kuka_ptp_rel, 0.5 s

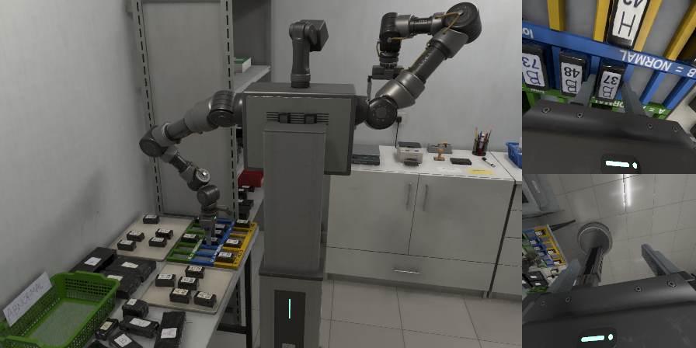R joints -17 136 55 132 -73 50 170, 339 -307 1389, 0 0 -100, 0 -100 0, 110. L joints 37 62 -109 114 -28 -43 -153, 193 378 789, -1 0 -100, -100 4 1, 46. Torso joints 906. Base. Camera -1336 -99 1729, 91 15 -37, 16 -99 -1

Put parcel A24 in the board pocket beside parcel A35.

R: PTP_REL {A1 0.02, A2 0.05, A3 0.06, A4 0.03, A5 0.04, A6 0.05, A7 0.11}
L: PTP_REL {A1 3.10, A2 10.42, A3 2.70, A4 3.53, A5 -3.08, A6 6.05, A7 8.56}
L: GRIP(86.3)
